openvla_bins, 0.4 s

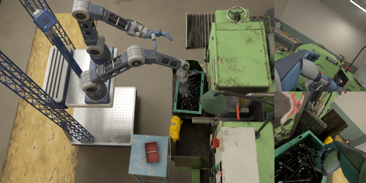R 326 12 1933, 29 41 87, -15 91 -38, 0, tips 15 29 90, 17 44 91, 5 38 53, -9 36 47. L 147 -279 1686, 47 81 -35, -86 51 3, 81, tips 13 10 103, 18 -89 104, 3 -89 105, -11 -90 102. Camera 2822, -15 -40 -91

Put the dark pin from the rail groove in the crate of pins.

129 123 144 128 128 128 0 128 128 128 128 128 128 128 128 128 128 128 128 128 128 128 128 128 128 255 128 128 128 128 128 128 128 128 128 128 128 128
